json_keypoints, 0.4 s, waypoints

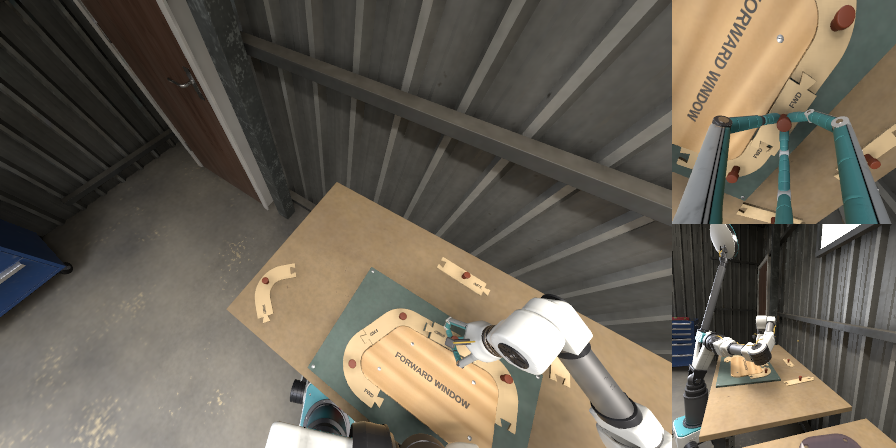R 376 -326 896, 4 -3 -100, 95 -30 5, 11, tips 0 -13 198, 11 5 198, -9 6 198. Base. Camera 298 2 1634, 47 9 -88, 17 -99 -1
{"arm": {"points": [370.6, -322.7, 1016.3, 360.8, -321.2, 895.7, 390.2, -330.4, 897.1], "thumb": [0.0, -12.7, 197.7], "index": [11.0, 5.4, 197.9], "middle": [-8.9, 5.6, 198.0]}, "base": [0.0, 0.0, 0.000]}

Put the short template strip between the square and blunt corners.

{"arm": {"points": [375.1, -323.6, 1011.7, 368.1, -322.9, 891.4, 387.2, -328.8, 892.0], "thumb": [0.0, -3.0, 194.3], "index": [-2.4, -3.1, 191.9], "middle": [3.8, -2.6, 192.6]}, "base": [0.4, 0.5, 0.000]}
